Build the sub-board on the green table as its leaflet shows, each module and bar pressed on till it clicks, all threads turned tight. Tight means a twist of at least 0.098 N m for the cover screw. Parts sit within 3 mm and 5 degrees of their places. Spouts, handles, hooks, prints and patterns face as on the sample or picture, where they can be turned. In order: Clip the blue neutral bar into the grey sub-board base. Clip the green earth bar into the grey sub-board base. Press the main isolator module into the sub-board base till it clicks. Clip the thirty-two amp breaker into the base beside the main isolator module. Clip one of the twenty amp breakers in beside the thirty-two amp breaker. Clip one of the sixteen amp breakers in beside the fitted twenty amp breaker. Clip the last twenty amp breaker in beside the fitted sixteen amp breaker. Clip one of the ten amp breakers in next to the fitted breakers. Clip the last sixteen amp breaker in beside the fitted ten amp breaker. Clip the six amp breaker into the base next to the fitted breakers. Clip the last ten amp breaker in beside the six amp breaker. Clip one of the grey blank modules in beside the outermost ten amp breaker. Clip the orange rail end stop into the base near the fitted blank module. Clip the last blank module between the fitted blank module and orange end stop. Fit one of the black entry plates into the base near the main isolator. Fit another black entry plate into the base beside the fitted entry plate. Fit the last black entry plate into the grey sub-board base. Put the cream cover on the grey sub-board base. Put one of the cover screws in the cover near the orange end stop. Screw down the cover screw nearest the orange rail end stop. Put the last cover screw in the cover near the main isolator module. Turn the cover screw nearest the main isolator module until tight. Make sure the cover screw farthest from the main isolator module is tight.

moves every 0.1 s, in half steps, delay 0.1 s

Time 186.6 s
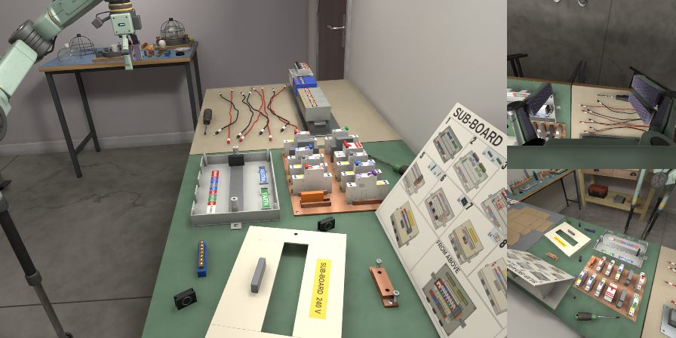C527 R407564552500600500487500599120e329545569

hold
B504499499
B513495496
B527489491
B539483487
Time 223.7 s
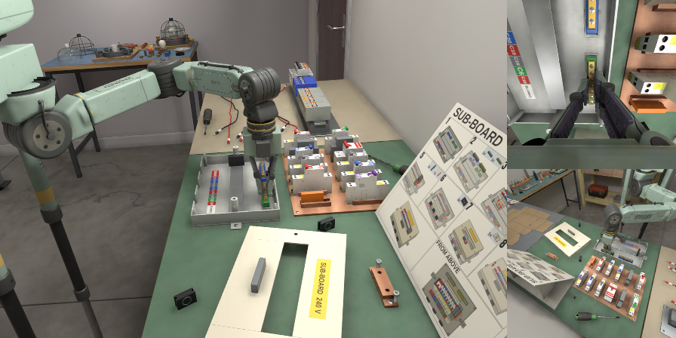C527 R500621459500600500600500502008e439568525

R500500500500500500490
hold
hold
hold
hold
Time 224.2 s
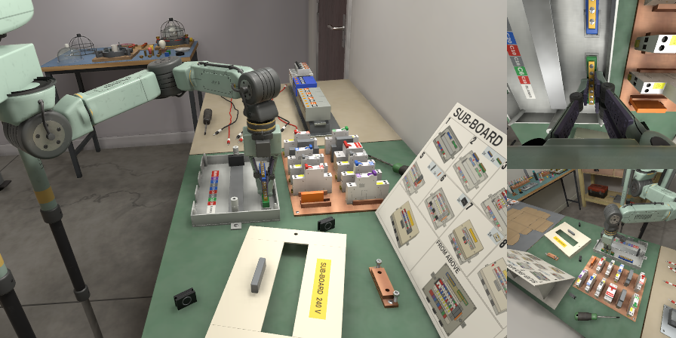C527 R500621459500600500600500502008e438568525

hold
R500496500
R500490500
R500484500
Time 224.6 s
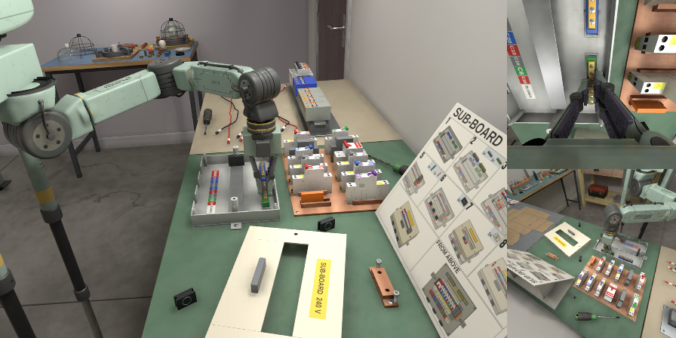C527 R500620459500600500600500502008e438567525

R500482500
R500484500
hold
hold
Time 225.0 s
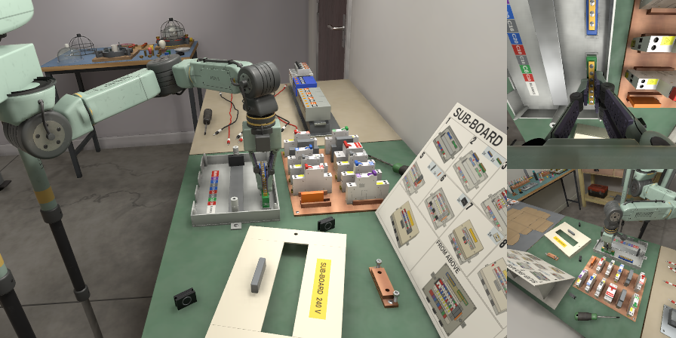C527 R500617459500600500600500502008e438566525

hold
R500506500
R500510500
R500512500
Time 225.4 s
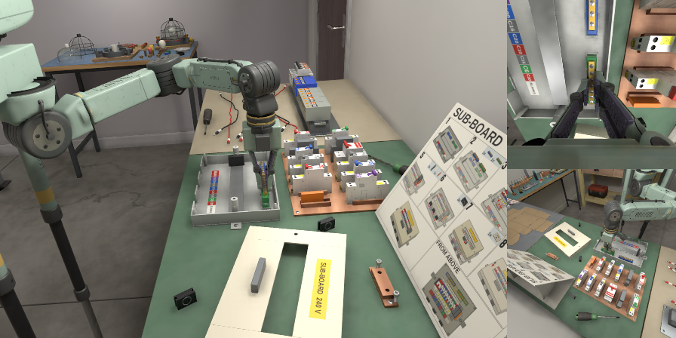C527 R500618459500600500600500502008e439567525

R500512500
R500510500
R500508500
R500508500
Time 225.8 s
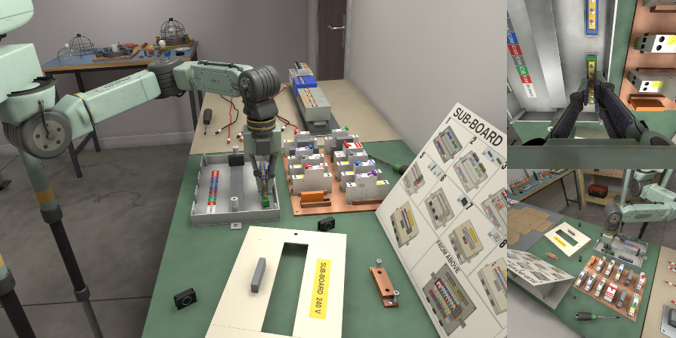C527 R500620459500600500600500502008e439568525

R500506500
R500504500
hold
hold
hold
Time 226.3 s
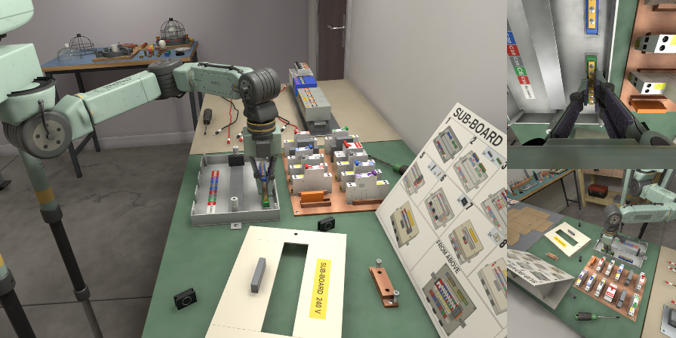C527 R500621459500600500600500502008e439569525

R500504500
R500510500
R500516500
R500524500e500504500
R500532500
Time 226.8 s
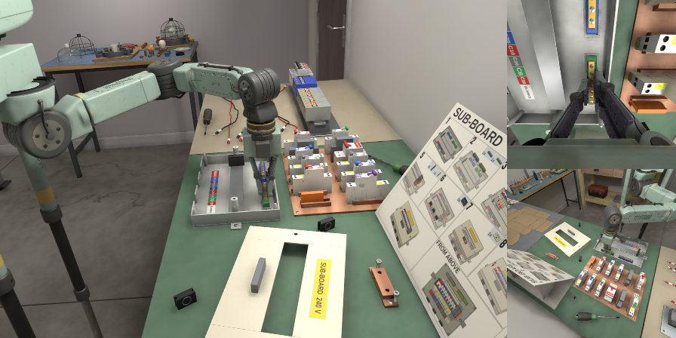C527 R500621459500600500600500502008e439568525

R500536500
R500538500
hold
hold
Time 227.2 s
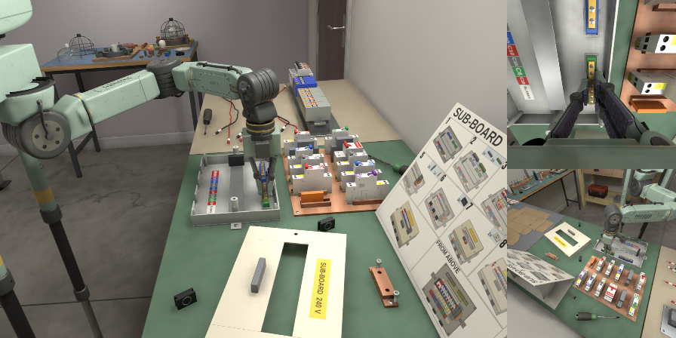C527 R500621459501600500600499502008e438568525

R500522500
R500510500500502503508
R500504500
R500500500
R500498500
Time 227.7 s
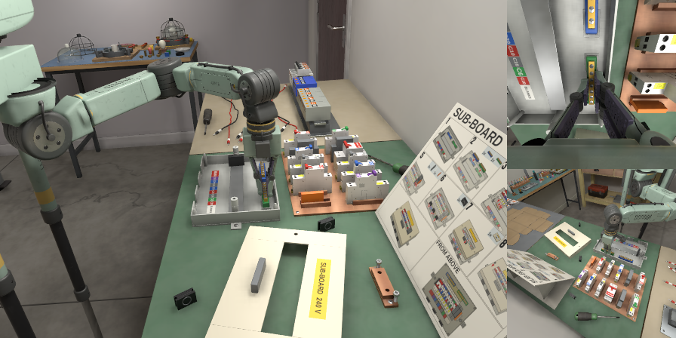C527 R500621459500600500600500501008e438569525

hold
hold
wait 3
R500500500500500500490
hold
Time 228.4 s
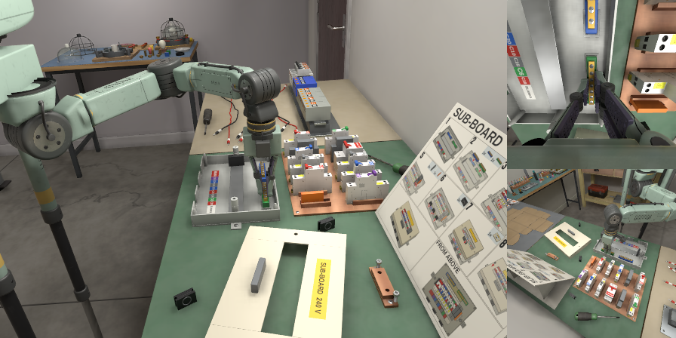C527 R500621459500600500600500501008e438568525

hold
hold
hold
hold
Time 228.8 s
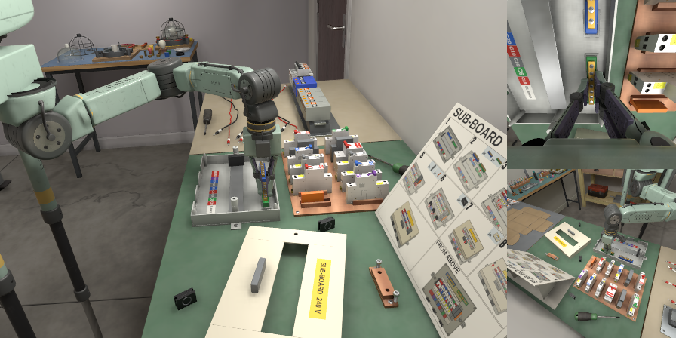C527 R500621459500600500600500501008e439568525

R500496500
R500490500
R500484500
R500480500
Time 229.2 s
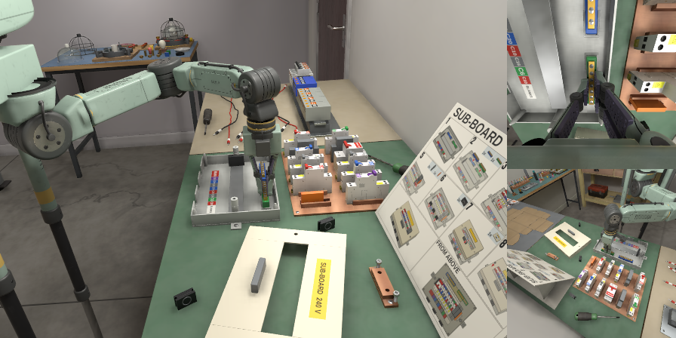C527 R500620459500600500600500501008e438568525

R500484500
R500490500
R500498500
hold
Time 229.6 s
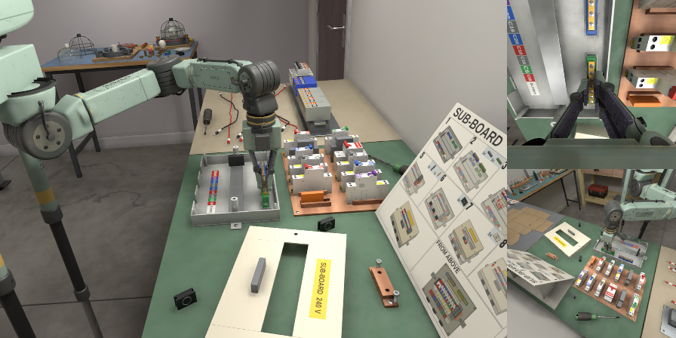C527 R500617459500600500600500501008e439567525

hold
hold
R500504500
R500510500
R500512500
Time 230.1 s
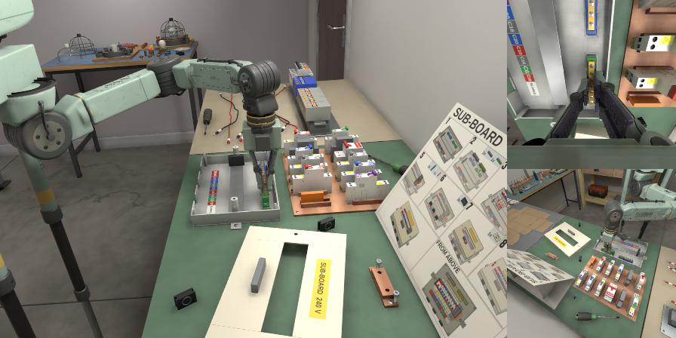C527 R500618459500600500600500501008e439567525

R500512500e498498501
R500510500
R500510500
R500510500
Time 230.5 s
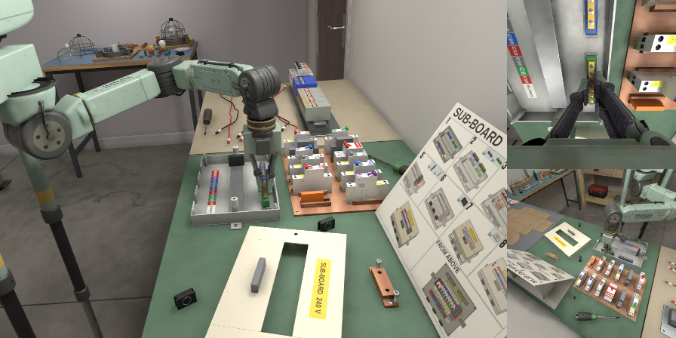C527 R500620459500600500600500501008e438568525

R500512500
hold
hold
R500504500500498500500
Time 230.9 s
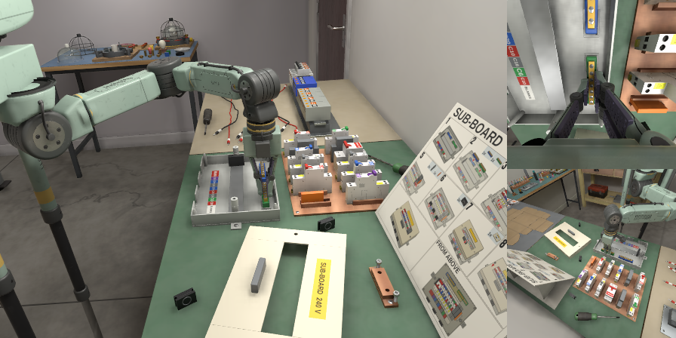C527 R500621459500600500600500501008e438568525

hold
hold
R500510500
R500514500
R500520500
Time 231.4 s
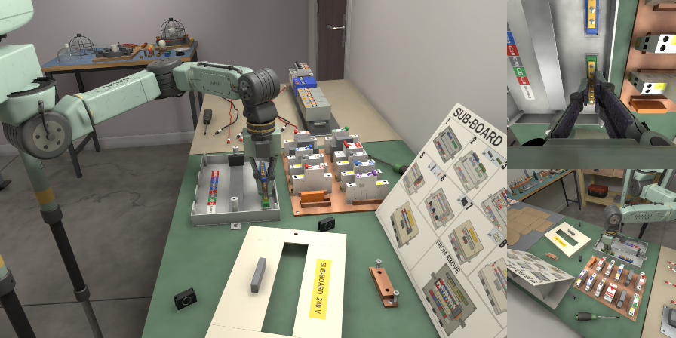C527 R500621459500600500600500502008e438568525

R500524500
R500526500
R500528500
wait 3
R500532500
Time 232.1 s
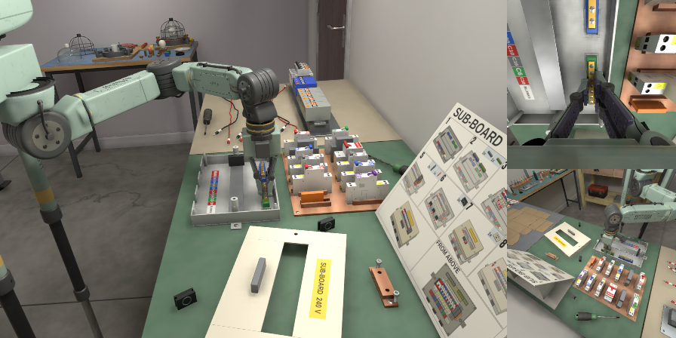C527 R500621459501600500600499502008e438569525

R500536500
R500538500
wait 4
R500542500
R500544500
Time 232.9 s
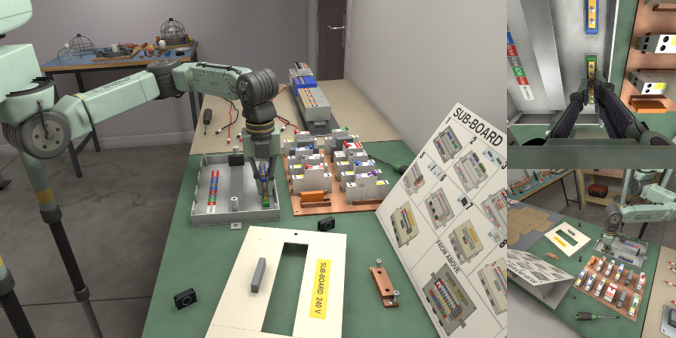C527 R500621459501600500600499502008e438569526

R500544500
R500544500
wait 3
R500526500
R500510500500500503508
R500502500
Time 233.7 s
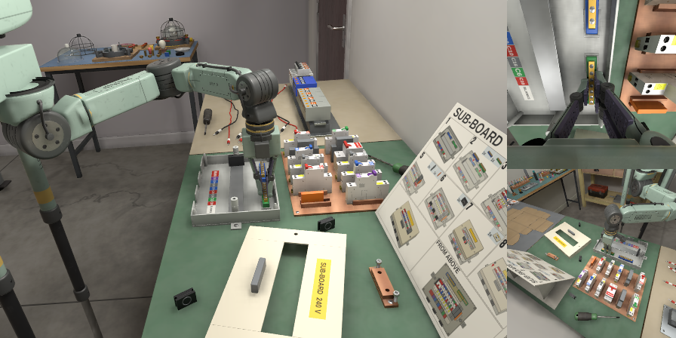C527 R500621459501600500600499502008e438569526

R500498500e500494500
R500496500e500492500
Re500494500
hold
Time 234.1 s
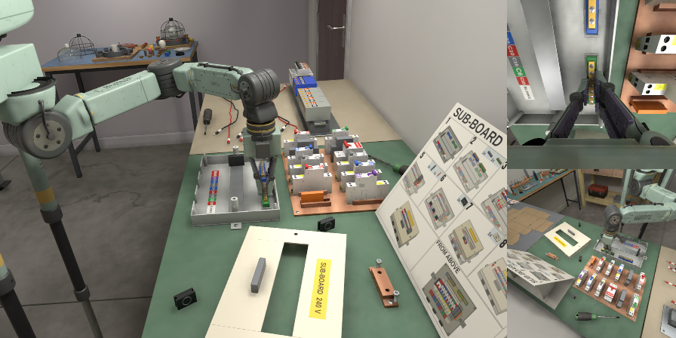C527 R500621459500600500600500502008e438568526

hold
R500496500500500500510
R500496500500500500508
hold
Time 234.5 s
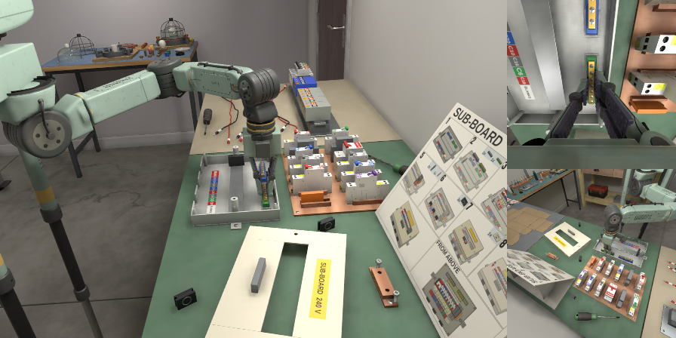C527 R500621459500600500600500502016e438568526

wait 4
R500502500
hold
hold
R499502498
hold
hold
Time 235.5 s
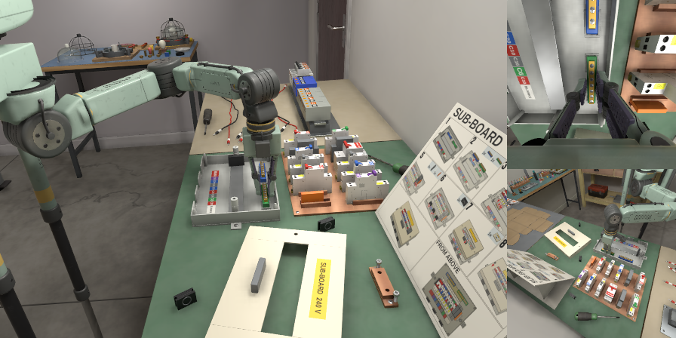C527 R500621459500600500600500502016e438568526

R500488500
R500474500
R501450502
R501434502e499466493
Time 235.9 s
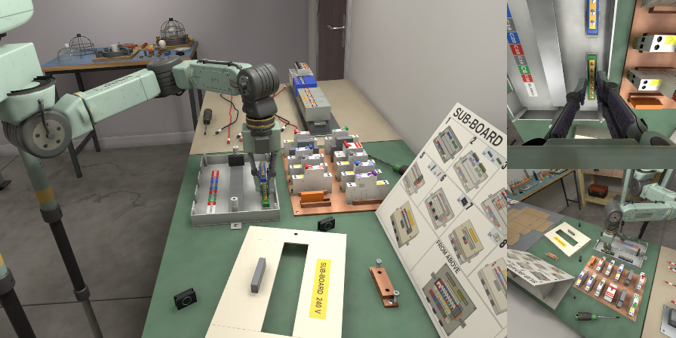C527 R500616459500600500600500502016e438566525

R500428500e498460491
R499440498e501464489
R500458500
R500474500
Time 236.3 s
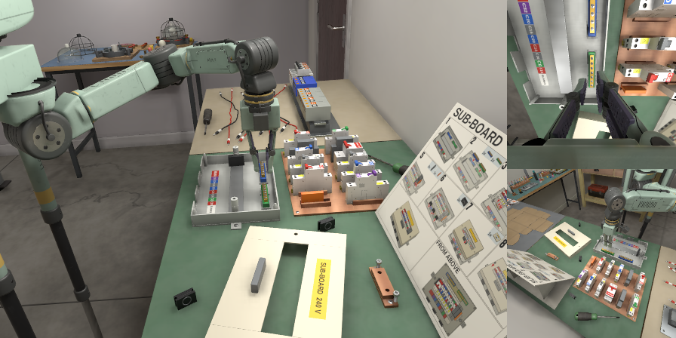C527 R500603459500600500600500502016e438559524

hold
R500498500
hold
hold
B503499500
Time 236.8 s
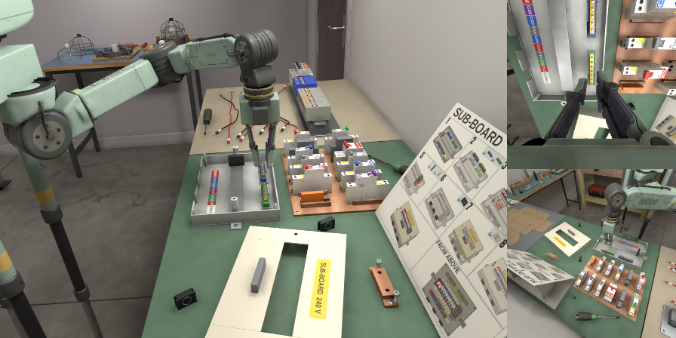C527 R500602459500600500600500502016e438558523

B514495500
B530490500
R504504499 B545485500
B552482500
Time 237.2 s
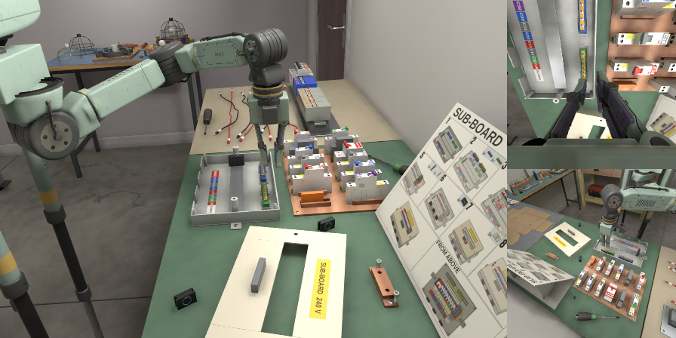C527 R510602456501600500600499502016e449558520

B552482501
B546484501
B534488500
B518494500
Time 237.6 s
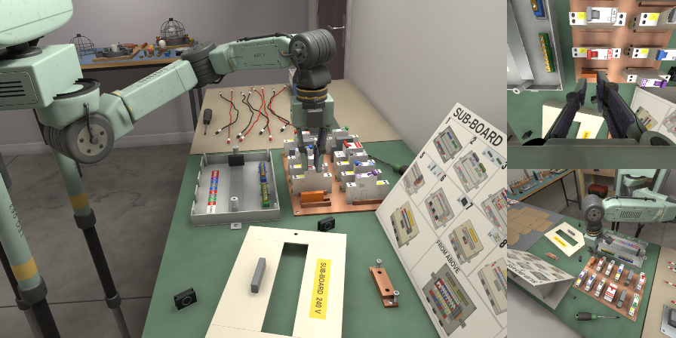C527 R530602450500600500600500502016e468558514

R496496501
hold
hold
hold
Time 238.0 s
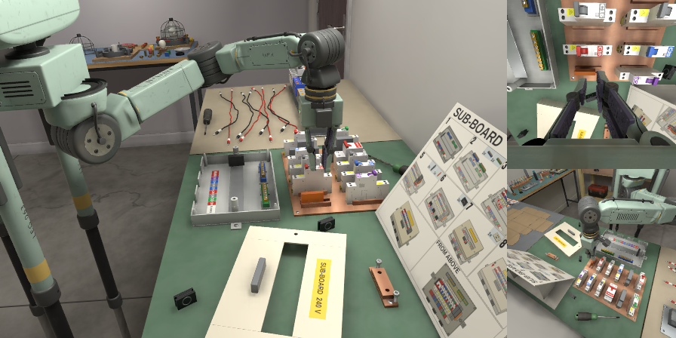C527 R531602450500600500600500502016e469558514

hold
hold
R506498510
R518494524500500500540
R532488546500500500540
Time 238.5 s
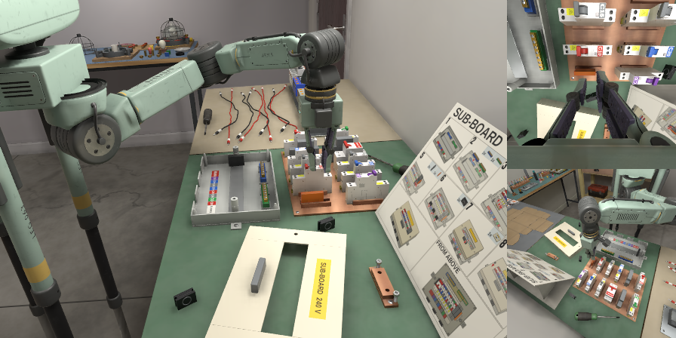C527 R532601451500600500600500502016e469558514

R547482566500500500540
R557478580500500500539e497492500
R562478586e500486494
R565478592
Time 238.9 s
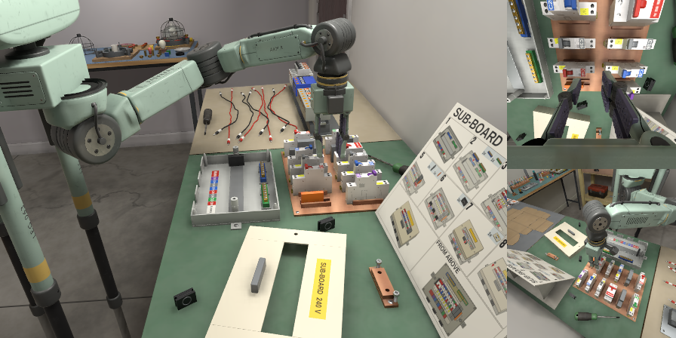C527 R542598465500600500600500502044e469557514

R566482591
R562494586
R553506573
R538524552e512506489
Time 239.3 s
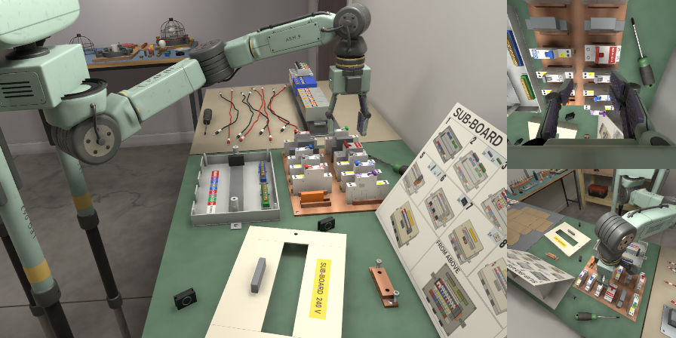C527 R555595484499600499600501502062e473558510

R522534528502502499500
R511530512
R503518503
R500508500
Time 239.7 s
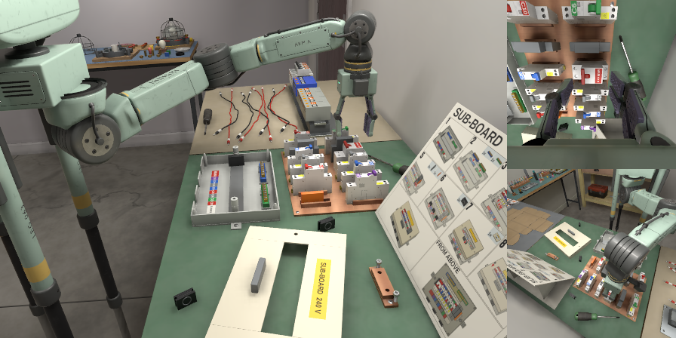C527 R559600489499600500600501501062e473560509

hold
hold
hold
R499512498
R499526498
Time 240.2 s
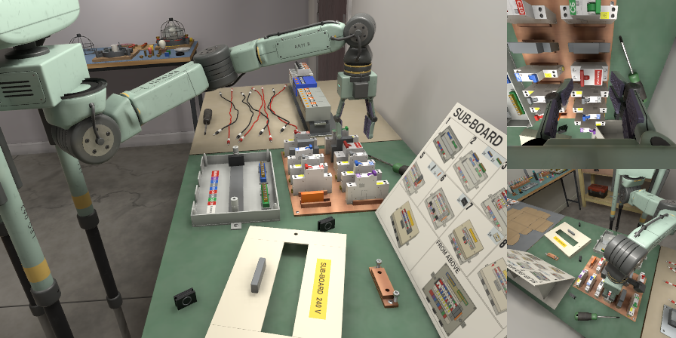C527 R559601489500600500600500502062e473560510

R500542500
R501548502
R500540500
R500526497
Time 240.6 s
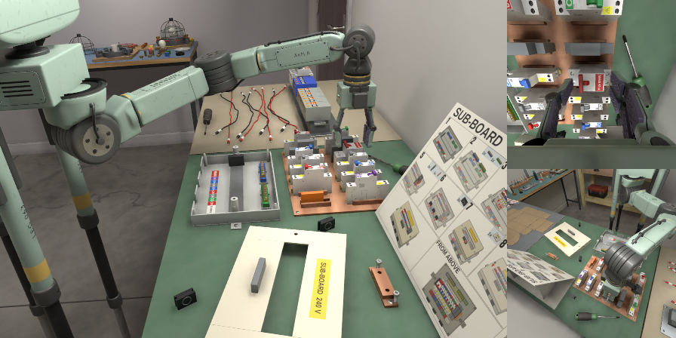C527 R559610489500600500600500502062e473565512

hold
R500504500
hold
R500500500500500500460
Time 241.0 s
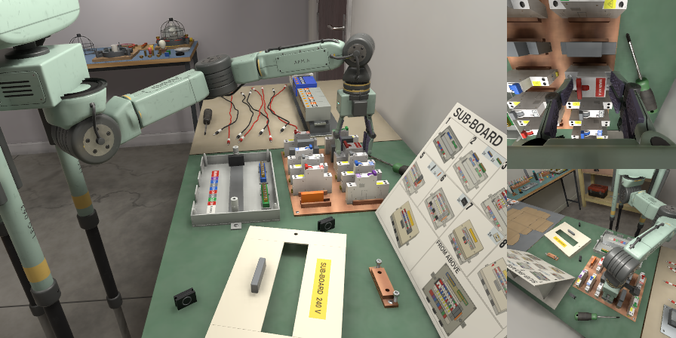C527 R559612489500600500600500502062e473566512

R500500500500500500460
R500500500500500500460
R500500500500500500460
R500500500500500500460
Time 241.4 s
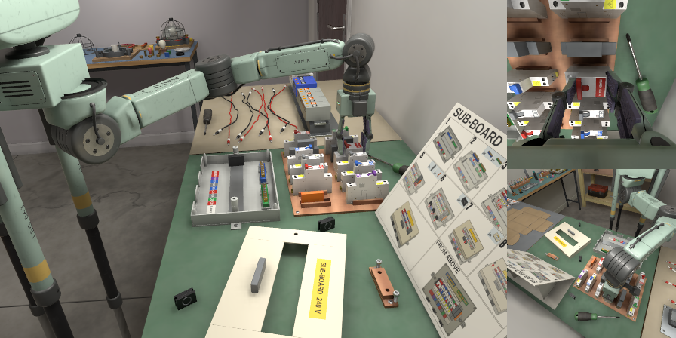C527 R559612489500600500600500502044e473566512

R500500500500500500490
R500500500500500500490
R500500500500500500490
hold
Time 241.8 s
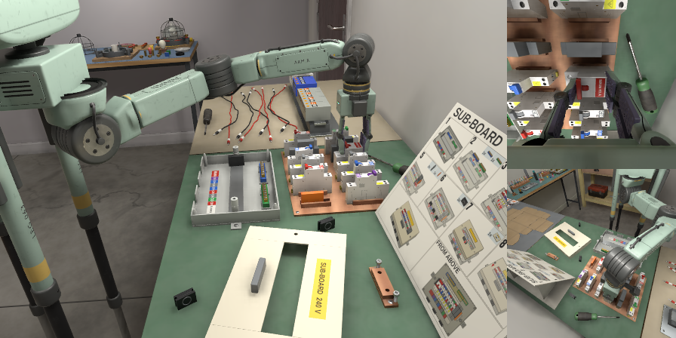C527 R559612489500600500600500502044e473566512

hold
hold
hold
R500484500e496484498
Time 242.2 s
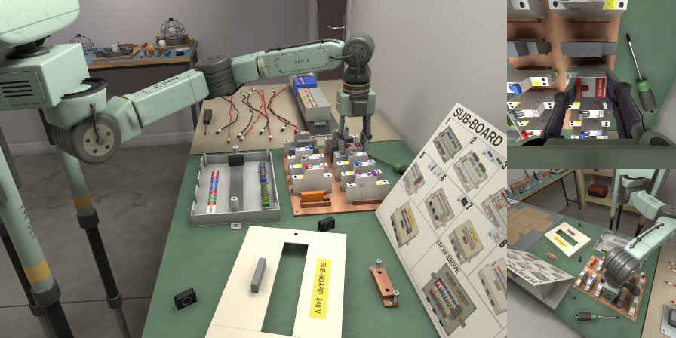C527 R559612489500600500600500502044e473566512

R497462500
R486428502
R470404502
R443402505e461452526
